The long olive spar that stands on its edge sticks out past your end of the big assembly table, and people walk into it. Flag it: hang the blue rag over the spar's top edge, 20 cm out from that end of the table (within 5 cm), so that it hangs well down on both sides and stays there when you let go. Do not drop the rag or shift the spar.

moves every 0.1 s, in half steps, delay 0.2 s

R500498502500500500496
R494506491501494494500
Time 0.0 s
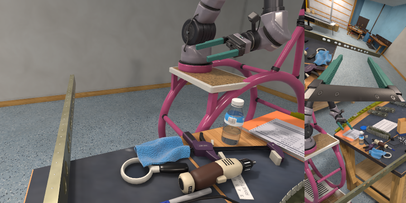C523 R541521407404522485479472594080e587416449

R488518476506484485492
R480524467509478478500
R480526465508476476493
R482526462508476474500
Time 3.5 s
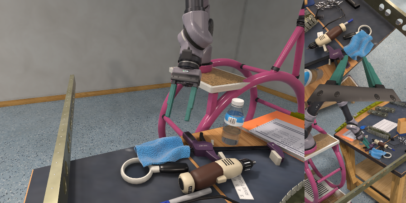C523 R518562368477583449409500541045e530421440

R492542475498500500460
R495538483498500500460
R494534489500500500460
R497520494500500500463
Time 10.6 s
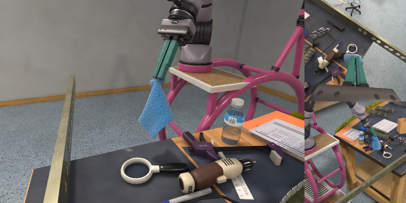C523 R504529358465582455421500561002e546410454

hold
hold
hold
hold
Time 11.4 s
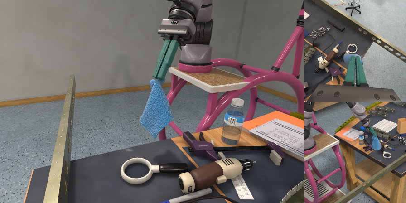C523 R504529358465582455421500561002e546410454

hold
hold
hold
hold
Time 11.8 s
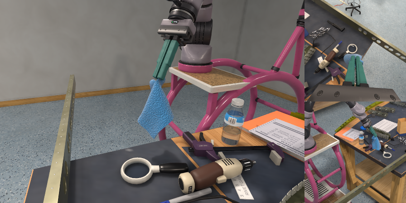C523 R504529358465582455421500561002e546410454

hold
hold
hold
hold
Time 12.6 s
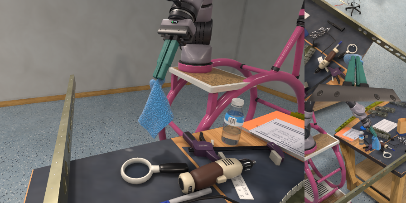C523 R504529358465582455421500561002e546410454

hold
R476494516500508500500
R449490533500514500500
R425488549498520500500
R412486557498524500500
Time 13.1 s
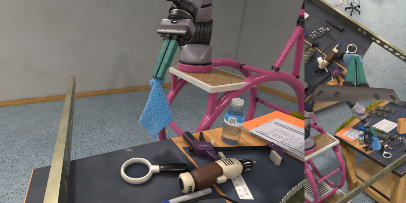C523 R502529359464582456422500563002e545409455

R406484560500526502500
R406484560500526502500
R406484560500526502500
R407484562500526500500
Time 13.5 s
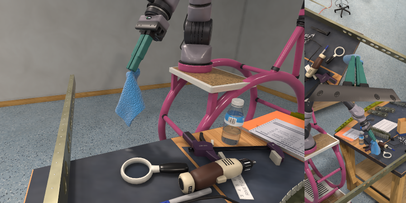C523 R484527371457582462433500575002e542408459

R407484562500524500500
R406484560500524502500
R406484558500526502500
R407486554500526502500
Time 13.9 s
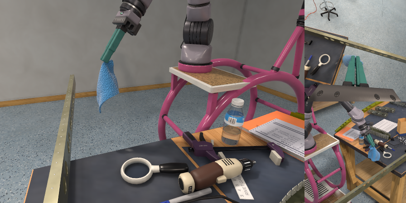C523 R463524383451582470448500586002e536408463

R405490540498520502500
R406496521498512502500
R409506503500506500500
R419514491
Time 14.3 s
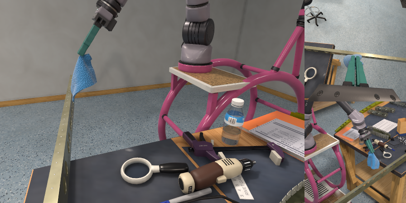C523 R442521394445581479464500593002e529409463

R455534495
R494552503
R524556508
R536554512e532510450
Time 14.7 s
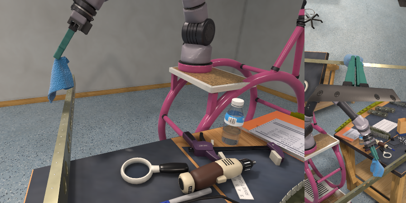C523 R426526394445581480466500594002e518415459

R536552512
R530558509
R522562509
R517562505
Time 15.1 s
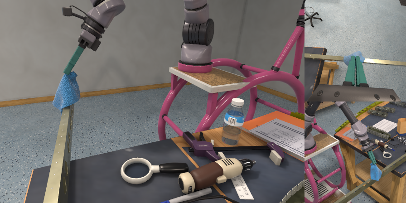C523 R432538396445581480466500594002e523418449

R513558504
R511552504
R509550505
R509548503
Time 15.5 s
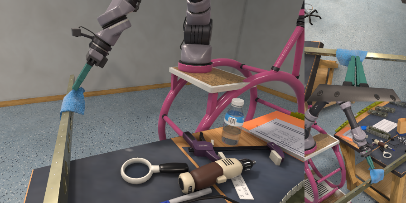C523 R435552397445581480466500594002e529426433

R507546503
R507542503500500502500
R505524503
R502506502
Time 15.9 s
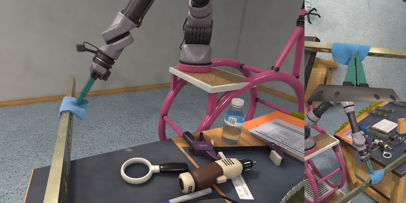C523 R437563398445581480466500594002e533436421

hold
hold
hold
hold
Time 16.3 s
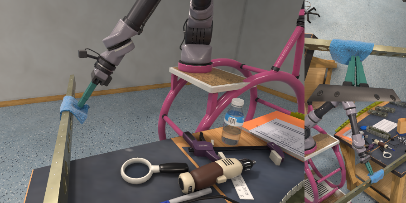C523 R437566398445581480466500594002e535441417

hold
hold
R502498502
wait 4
R502484500
R502472500
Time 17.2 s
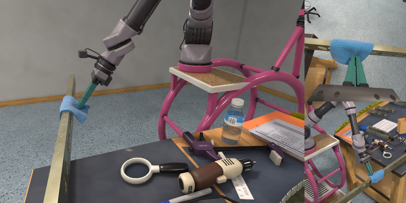C523 R437566398445581480466500594002e535441417

R502476502
hold
R500496502
hold
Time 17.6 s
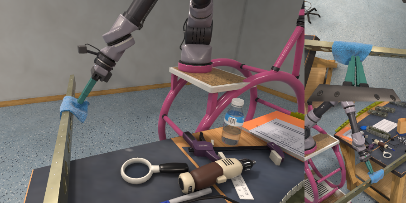C523 R437563398445581480466500594002e535437420

hold
hold
hold
R502498502500500500538
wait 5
R513492504500500500506
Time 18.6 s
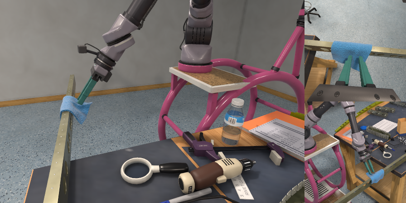C523 R437563398445581480466500594036e534437420

R534482513
R552472518500500500511
R558462521
R560450523500500500515
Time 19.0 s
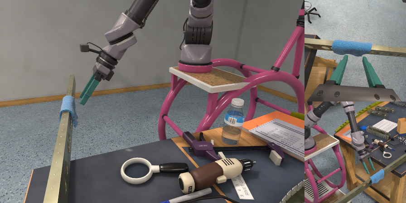C523 R440561399445581480466500594046e537435421

R563438524
R558438521500500500508
R545450517
R528468512
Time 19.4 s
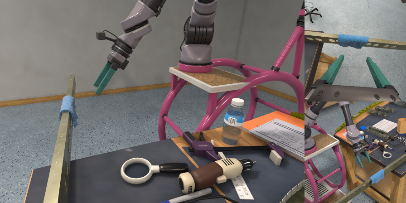C523 R453551404445581480465500594072e549425429

hold
hold
hold
R502498502
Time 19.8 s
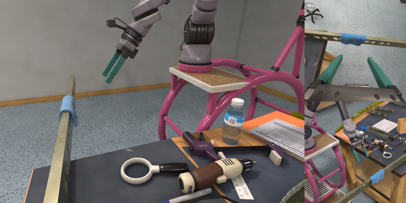C523 R459544406445581480466500594080e554418438

hold
hold
hold
hold
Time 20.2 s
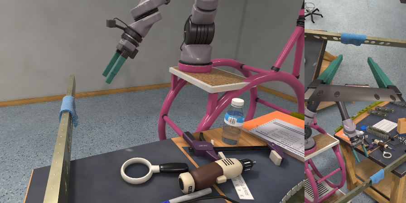C523 R459544406445581480466500594080e554418438

hold
hold
hold
hold
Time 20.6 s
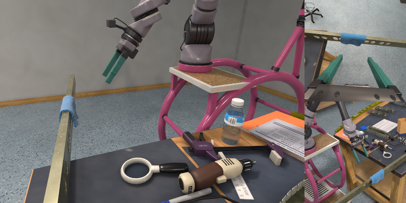C523 R459544406445581480466500594080e554418438

hold
hold
hold
hold
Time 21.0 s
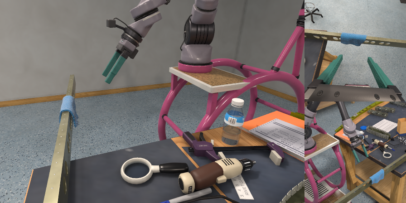C523 R459544406445581480466500594080e554418438

done
